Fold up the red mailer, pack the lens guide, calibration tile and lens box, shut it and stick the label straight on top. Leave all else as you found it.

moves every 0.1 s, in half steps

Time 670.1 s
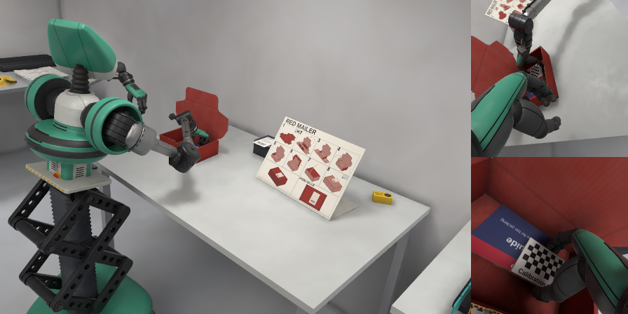C525 R465708717500600500565500576072t516503624i524590625m506590625r490541556l478542551e459670614 L388670734499600499413499549026t515474624i524433625m506433626r490460566l479461560e298651719

Rt500494500i500506500m500506500r500499504l500500503
Rt499496500r500499503l500499503
Rr500499506l501498505
Rl500499503
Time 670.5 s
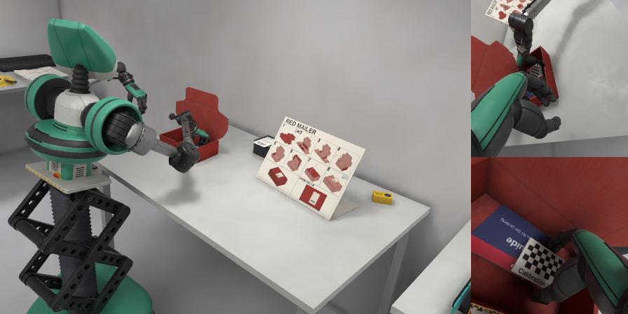C525 R465708717500600500565500576082t515498624i524595625m506595625r490540562l478540556e459670614 L388670734499600499413499549026t515474624i524433625m506433626r490460566l479461560e298651719

Rr500500504
Rr500500502l500500502
Rr500500502
Rr500500502
R500498500t500502500i500498500m500498500l501499502 Lt500502500i500497501m500497500
R501488498t500508500i500492500m500492500 L492498504500492500500t500508500i500492501m500492500
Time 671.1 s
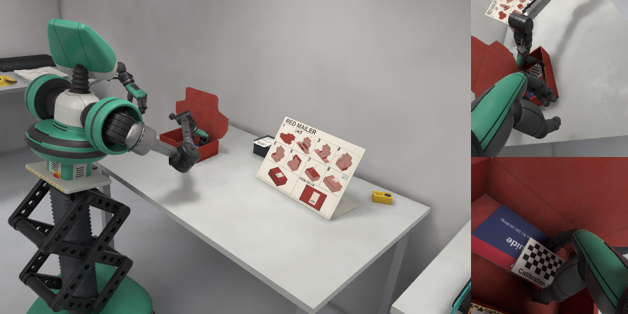C525 R465708717500600500565500576081t515499624i524595625m506595625r490540566l478539559e459670614 L388670734499600499413499549027t515474624i524432625m506432626r490460566l479461560e298651719

R501476498t500512500i500488500m500488500 L481498509501484498500t500513500i500487500m500487500
R498456499t500511500i500488500m500488500 L469498515501474498500t500516500i500484500m500484500
R497438498t500511500i500488500m500488500 L460498521501466496500t500516500i500485500m500484500
R495418494t500510500i500495500m500495500 L456498523501462496500i500490500
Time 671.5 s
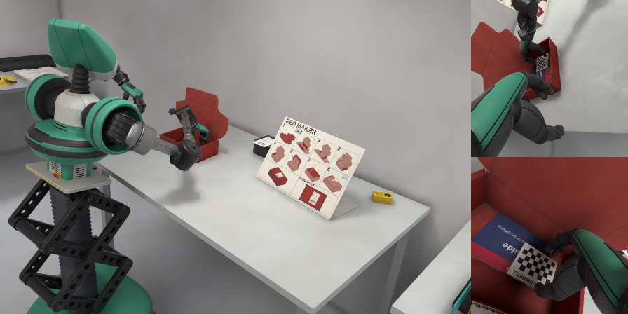C525 R465699717500600500565500576053t515512625i524580625m506580625r490540566l479539560e460667615 L383669738500600500406501533062t515491625i524414626m506414626r490460566l479461560e289649716

R492408487500498500500t500503500i500495500m500495500 L455498525501462496500
R496422478500488500500t500502500i500497500m500497500 L456498523501462496500
R501450468500478500500t500501500i500498500m500498500 L456498523501460496500
R505476459500470500500t501512498i500494499m500495499r500500498l500501498 L456498523502460497500
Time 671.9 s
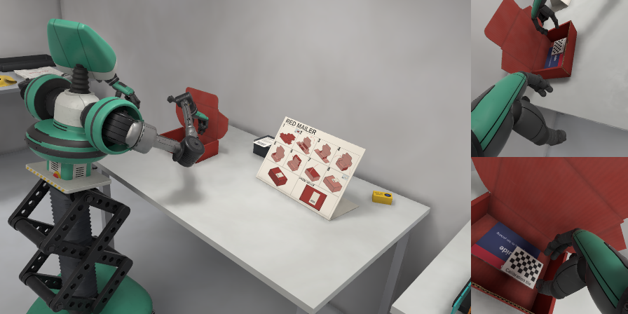C525 R464684713501600501558499581043t515517625i524575625m506575625r490540566l479539560e464663613 L374669743504600501400504505072t515497624i524410626m506409626r490460566l479461560e275640709

R508490454500466500500t500501500i500499500m500499500r500501500l500501500e530494445 L458498524501462498500
R509496453499464502500t500499500r500500501l500500501 L458496524500462497500
R508496454499462502500r500500501l500499501 L458498524501462496500
R508496454500462500500t500499500i500501500 L456498523501460496500
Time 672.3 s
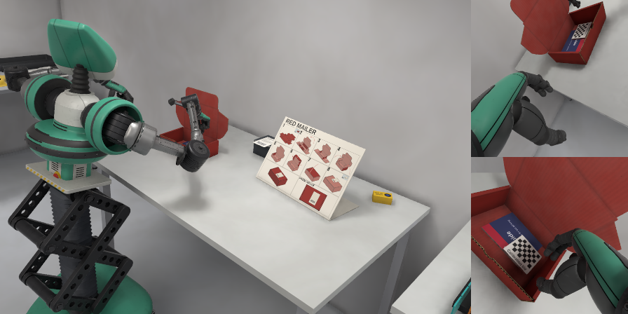C525 R465682703500600500535499594040t515519624i524574625m506574625r490540567l479539560e469663601 L365669748505600502403506477072t515497624i524410626m506409626r490460566l479461560e266624701

R509496453500462500500 L456498523501460496500
R511496454500462500500 L456498523502462497500
R510498455499462502500 L456498523502462497500
R508498454499462502500 L456498523502462497500
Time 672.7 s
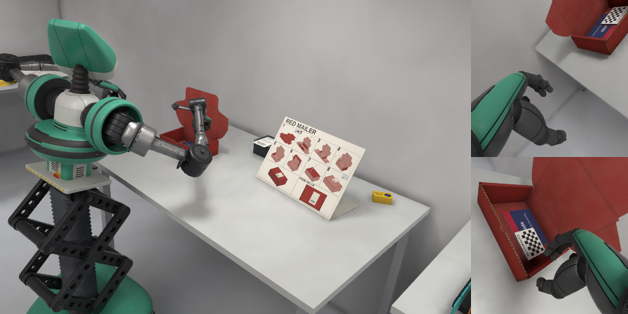C525 R467682693501600501508499600040t515519624i524574625m506574625r490540566l478539560e472662590 L356669753507600505414509450072t515497624i524410626m506409626r490460566l479461560e262611692

R509496453500462500500 L456498523501460496500e493462468
R509496453500462500500 L452500519501460498500
R508496454499462502500 L444498516503462500500
R508498454499462502500 L440498511503462500500
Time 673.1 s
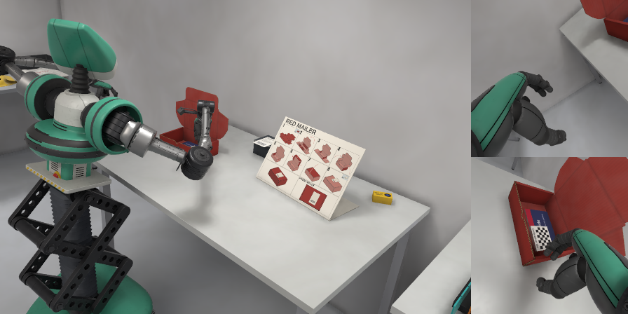C525 R469681684500600501480499598040t515519624i524574625m506574625r490540566l478539560e473660581 L345669758507599508432511428072t515497624i524410626m506409626r490460566l479461560e261602685

R511498454500462500500 L439498510504460498500
R511496454500464500500 L437498509506460499500
R509496453497464500500 L437498509504462501500
R508498454497462500500 L437498509504462501500
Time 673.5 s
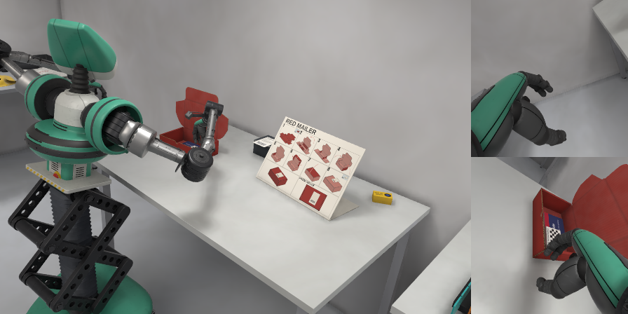C525 R470680675500600501458499591040t515519624i524574625m506574625r490540566l478539560e474658575 L334668760506599513452514413072t515497624i524410626m506409626r490460566l479461560e262594676

R507498456500462500500 L437498509504460501500
R507496463500470500500 L437498509504460501500
R505498472499478502500 L437498509504460498500
R503500485497488500500 L437500509504460498500
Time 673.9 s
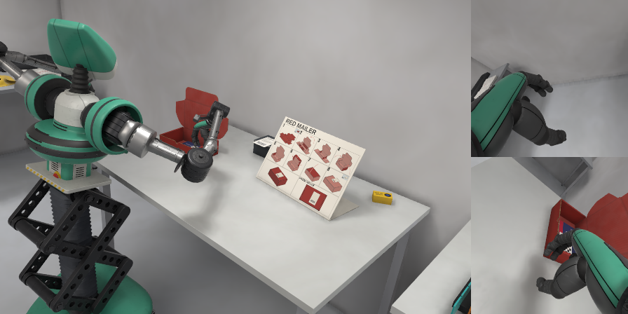C525 R472680667500600501437500578040t515519624i524574625m506574625r490540566l478539560e474657572 L320668762502599517478517404072t515497624i524410626m506409626r490460566l479461560e260593671

L436498511504460501500
L436498511504462501500
R500498500500500500500 L437498509504462501500
L437498509504460501500
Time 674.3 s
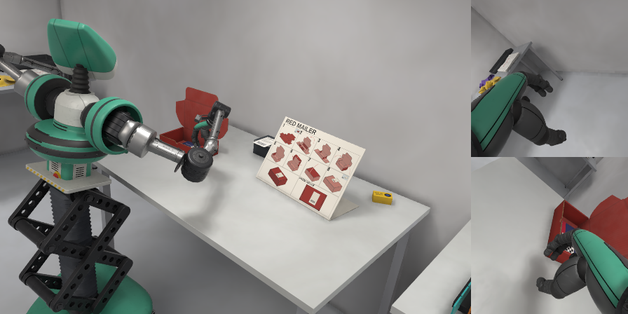C525 R472680665500600500434500576040t515519624i524574625m506574625r490540566l478539560e474657572 L305668765497598520510521403072t515497624i524410626m506409626r490460566l479461560e259594668

L439498510504460501500
L439500510503462500500
L439500510503462500500
L448498507503468500500
